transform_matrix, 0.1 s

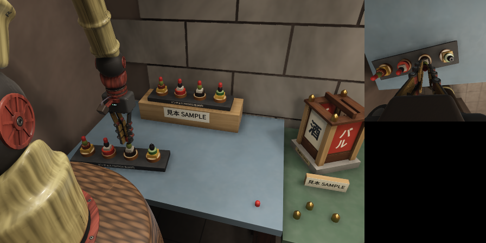R 520 189 111, 1 0 -100, 1 -100 0, 12. Base. Camera -76 -282 685, 75 32 -58, 36 -93 -5
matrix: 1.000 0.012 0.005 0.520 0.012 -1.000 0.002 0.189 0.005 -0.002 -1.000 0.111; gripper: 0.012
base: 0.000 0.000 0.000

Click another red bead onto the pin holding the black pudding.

matrix: 1.000 0.012 0.006 0.520 0.012 -1.000 0.002 0.189 0.006 -0.002 -1.000 0.098; gripper: 0.007
